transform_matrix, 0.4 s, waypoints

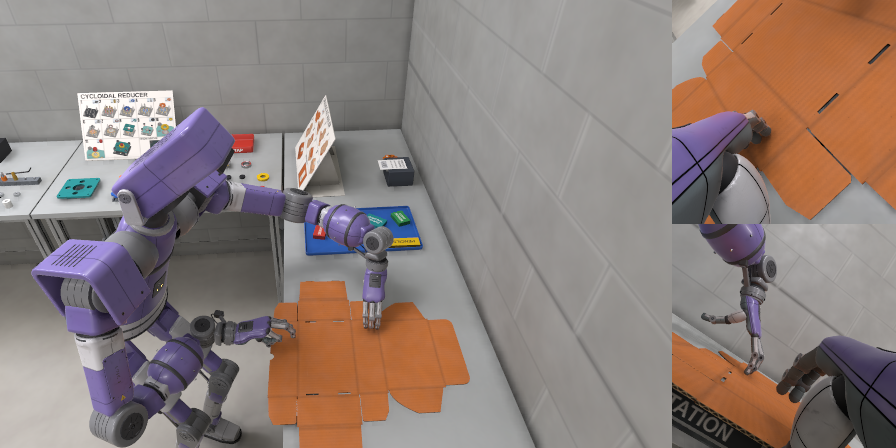R 361 63 23, 66 26 -70, 66 26 71, 58, tips 15 10 124, 24 83 126, 6 83 125, -10 40 66. L 559 272 24, -6 28 -96, -21 94 29, 96, tips 15 36 106, 21 -129 107, 5 -129 108, -13 -131 105. Base. Camera 756 -667 1093, -24 74 -62, 95 31 0
right matrix: -0.366 0.656 0.660 0.361 0.931 0.255 0.262 0.063 0.004 0.710 -0.704 0.023; gripper: 0.058; thumb: 0.015 0.010 0.124; index: 0.024 0.083 0.126; middle: 0.006 0.083 0.125; ring: -0.010 0.040 0.066
left matrix: -0.977 -0.207 -0.056 0.559 -0.214 0.935 0.281 0.272 -0.006 0.287 -0.958 0.024; gripper: 0.096; thumb: 0.015 0.036 0.106; index: 0.021 -0.129 0.107; middle: 0.005 -0.129 0.108; ring: -0.013 -0.131 0.105
base: 0.000 0.000 0.000

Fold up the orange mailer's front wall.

right matrix: -0.366 0.710 0.602 0.371 0.931 0.279 0.237 0.066 0.001 0.647 -0.762 0.071; gripper: 0.057; thumb: 0.015 0.011 0.124; ring: -0.010 0.040 0.067
left matrix: -0.977 -0.205 -0.064 0.559 -0.215 0.930 0.299 0.273 -0.002 0.306 -0.952 0.020; thumb: 0.015 0.037 0.106; middle: 0.004 -0.132 0.108
